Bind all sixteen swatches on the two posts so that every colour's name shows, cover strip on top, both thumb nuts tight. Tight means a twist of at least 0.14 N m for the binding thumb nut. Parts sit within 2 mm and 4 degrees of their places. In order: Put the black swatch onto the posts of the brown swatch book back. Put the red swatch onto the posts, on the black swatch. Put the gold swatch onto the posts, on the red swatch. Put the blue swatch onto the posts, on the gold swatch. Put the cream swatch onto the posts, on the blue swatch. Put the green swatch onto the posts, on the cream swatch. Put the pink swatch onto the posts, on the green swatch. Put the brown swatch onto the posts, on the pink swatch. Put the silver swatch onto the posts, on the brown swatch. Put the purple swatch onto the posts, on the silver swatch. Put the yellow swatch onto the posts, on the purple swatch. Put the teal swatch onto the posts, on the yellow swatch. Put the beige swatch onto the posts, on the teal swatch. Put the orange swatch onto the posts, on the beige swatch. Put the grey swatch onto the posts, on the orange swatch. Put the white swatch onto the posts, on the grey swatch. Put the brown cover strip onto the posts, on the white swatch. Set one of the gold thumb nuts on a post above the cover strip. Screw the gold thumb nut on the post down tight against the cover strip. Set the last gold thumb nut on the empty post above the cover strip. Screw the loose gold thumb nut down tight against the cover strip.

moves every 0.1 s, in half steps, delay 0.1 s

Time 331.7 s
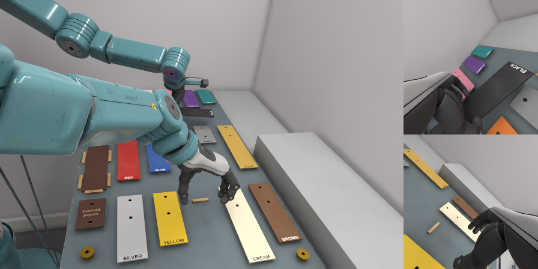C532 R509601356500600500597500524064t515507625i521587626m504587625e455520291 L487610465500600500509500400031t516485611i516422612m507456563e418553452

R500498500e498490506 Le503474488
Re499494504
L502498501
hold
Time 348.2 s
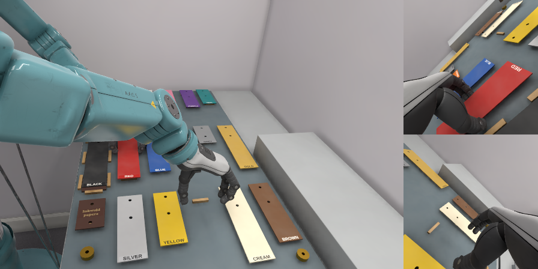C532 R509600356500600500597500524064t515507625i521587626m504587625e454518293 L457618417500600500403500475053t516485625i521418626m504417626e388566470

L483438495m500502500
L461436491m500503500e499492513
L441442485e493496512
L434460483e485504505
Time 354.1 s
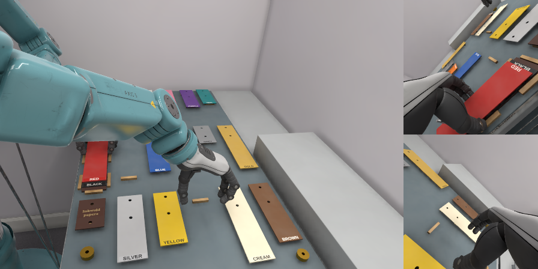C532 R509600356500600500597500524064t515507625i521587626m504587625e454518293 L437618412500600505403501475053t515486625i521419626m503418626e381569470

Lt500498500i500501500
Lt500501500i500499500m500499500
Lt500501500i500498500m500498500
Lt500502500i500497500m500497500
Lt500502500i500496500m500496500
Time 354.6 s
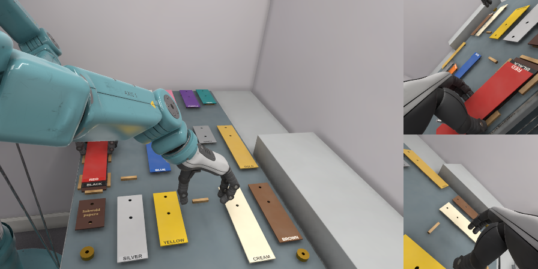C532 R509600356500600500597500524064t515507625i521587626m504587625e454518293 L437618412500600505403501475054t515488625i520419625m503418626e381569470

Lt500506500i501493500m500494500
L499506502t500506499i501492500m501494500
L501494503t500506499i502491500
L505478504t500502500m501499500
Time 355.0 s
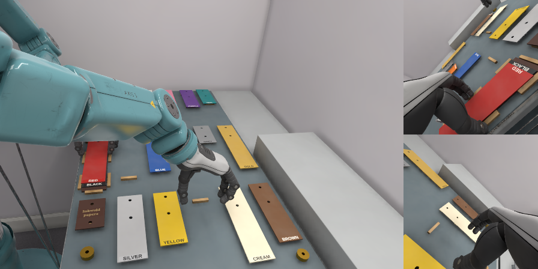C532 R509600356500600500597500524064t515507625i521587626m504587625e454518293 L436618411500600505403501475063t515493625i520415625m503413626e381569470

L519460507t500499500i500501500m501501500
L533456515m500502500
L561468526i500503500e534478511
L583486535i500502500e541474512
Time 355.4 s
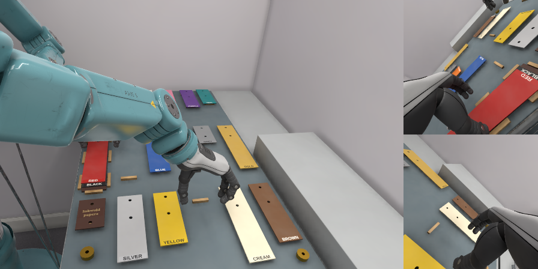C532 R509600356500600500597500524064t515507625i521587626m504587625e454518293 L440611413499600505403500475067t515494625i521411625m504412626e384567471

L593496541i500501500e539474509
L595498542e537474504
L595498542e539474500
L596498540
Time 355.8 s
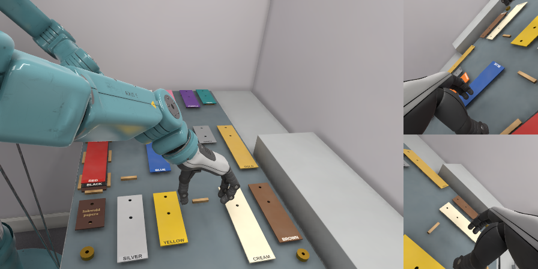C532 R509600356500600500597500524064t515507625i521587626m504587625e454518293 L459610421498600505403500475065t515493624i521413625m504413626e392562473

L596498540
L595498542
L595498542
L595498542
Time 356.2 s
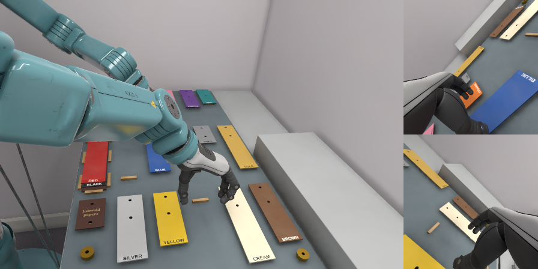C532 R509600356500600500597500524064t515507625i521587626m504587625e454518293 L480609430498600505403499475065t515493624i521413625m504413626e401557470

L592500538e551466468
L587500536501498498500e551462462
L574498531
L559498525
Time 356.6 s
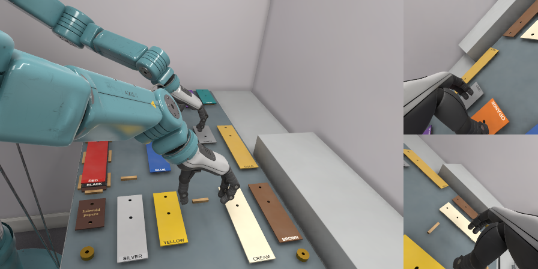C532 R509600356500600500597500524064t515507625i521587626m504587625e454518293 L499609439498600505403499475065t515493624i521413625m504413626e412549463

L542500519
L530502512
L515500506
L506500502
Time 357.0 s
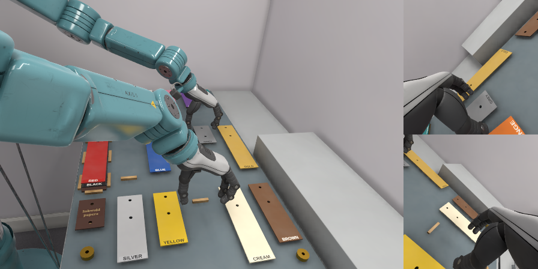C532 R509600356500600500597500524064t515507625i521587626m504587625e454518293 L509609443498600505403500475065t515493624i521413625m504413626e418544455

hold
hold
hold
L500498500
R500498500e501502496 Le501506509
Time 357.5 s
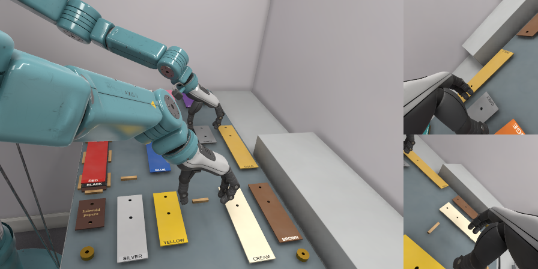C532 R509600356500600500597500524064t515507625i521587626m504587625e454518293 L510609443499600505403500475065t515493624i521413625m504413626e419544455

Re502504494
Re503508493 Le500518515
Re501508492 L500498500e500520517
R500498500e502512490 Le501524520
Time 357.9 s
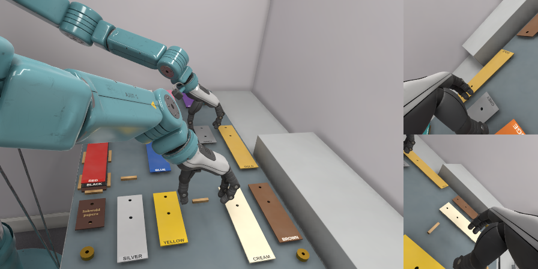C532 R509600356500600500597500524064t515507625i521587626m504587625e454519292 L510609443499600505403500475065t515493624i521413625m504413626e419546457

Re503514488 Le503526520
R500498500e504516489 Le504528523
Re504516489 Le504532523
Re505520487 Le506534522
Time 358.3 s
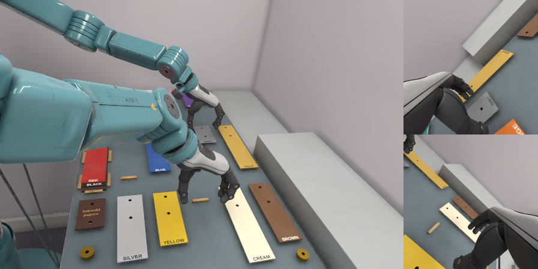C532 R509600356500600500597500524064t515507625i521587626m504587625e455522290 L510609443499600505403500475065t515493624i521413625m504413626e419552462

Re505522487 L500498500e506534522
Re505522487 Le509534521
Re504522489 Le510534519
Re504524489 Le510532519
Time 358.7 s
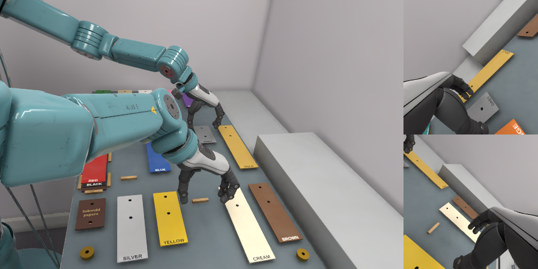C532 R509600356500600500597500524064t515507625i521587626m504587625e456526287 L510609443499600505403501475065t515493624i521413625m504413626e420559466

Re504524489 Le511532517
Re504524491 Le511532515
Re506524491 Le511532515
Re506524491 Le514530514
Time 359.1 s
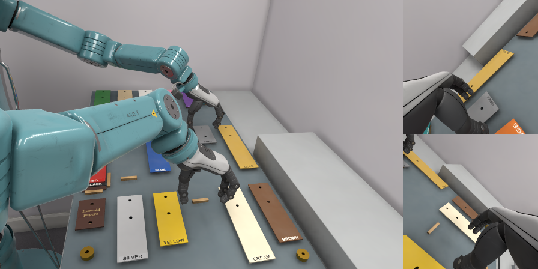C532 R509600356500600500597500524064t515507625i521587626m504587625e457532284 L510609443499600505403500475065t515493624i521413625m504413626e422566470

Re506524491 Le514530514
R500500500e506524491 L500500500e514530514
Re505524493 L500502500e515530512
R500502500e504522495 Le513524510
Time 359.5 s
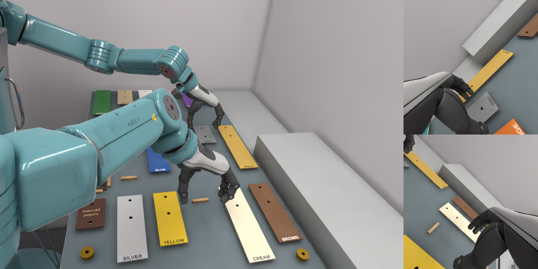C532 R509600356500600500597500524064t515507625i521587626m504587625e458537282 L510609443499600505403501475065t515493624i521413625m504413626e425573473

Re504518495 Le510518506
Re503514497 L500500500e509514506
R500502500 Le507512503
L500504500
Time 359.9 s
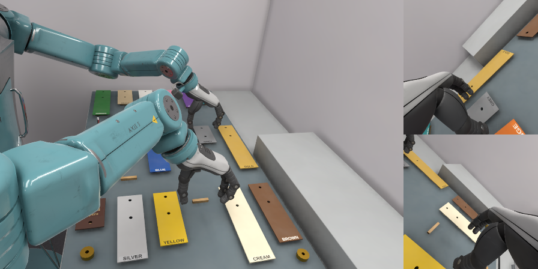C532 R509600356500600500597500524064t515507625i521587626m504587625e459541281 L510609443499600505403500475065t515493624i521413625m504413626e428577475

hold
hold
hold
hold
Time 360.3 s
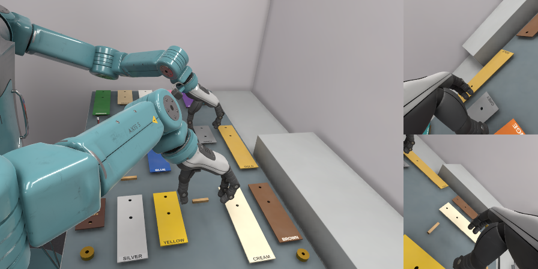C532 R509600356500600500597500524064t515507625i521587626m504587625e459542281 L510609443499600505403500475065t515493624i521413625m504413626e428578475

hold
hold
L511496504503500503500
L524492510506500507500
L536486512510502508500
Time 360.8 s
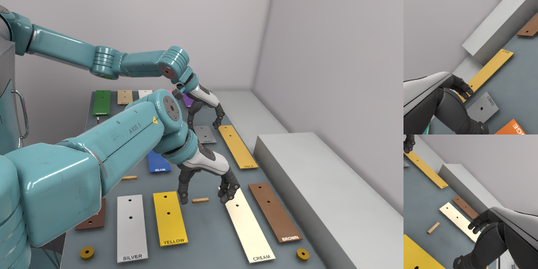C532 R509600356500600500597500524064t515507625i521587626m504587625e459542281 L511609444498600506403500474065t515493624i521413625m504413626e429578475

L544484515513502511500
L545486516515500512500
L542492514513500510500
L528504511509500506500
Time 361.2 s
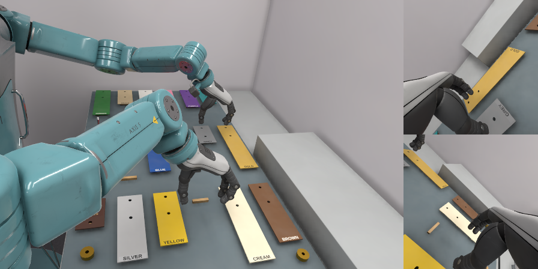C532 R509600356500600500597500524064t515507625i521587626m504587625e459542281 L519606447490598515403494475065t515493624i521413625m504413626e436569466

L515514506506500502500
L506512502
hold
hold
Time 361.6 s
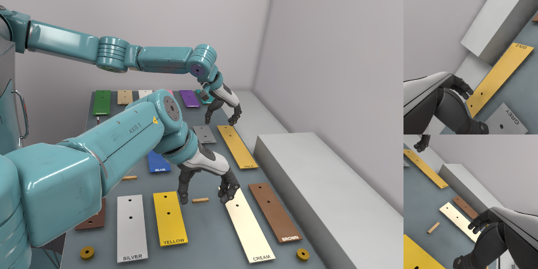C532 R509600356500600500597500524064t515507625i521587626m504587625e459542281 L523607449487597519404492474065t515493624i521413625m504413626e439566460

L500502500
L500504500
L500512500
L499522497
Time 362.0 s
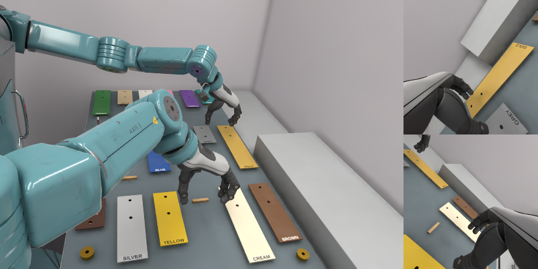C532 R509600356500600500597500524064t515507625i521587626m504587625e459542281 L523608449487597519404492475065t515493624i521413625m504413626e438567461

L499532497
L501536498
L500532500
L498524499
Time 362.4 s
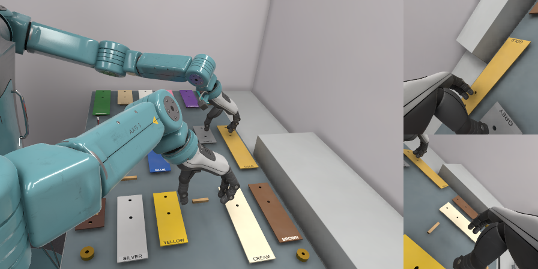C532 R509600356500600500597500524064t515507625i521587626m504587625e459542281 L523614449487597519404492475065t515493624i521413625m504413626e438569460

L500514500
L500506500
L494506500
L490506498
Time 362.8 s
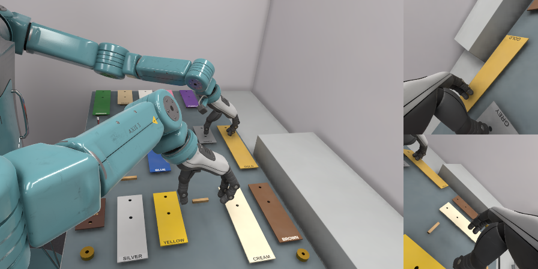C532 R509600356500600500597500524064t515507625i521587626m504587625e459542281 L523616448488597519404493475065t515493624i521413625m504413626e437571459

L484506498
L478506496
L480506496
L484504498i500503501
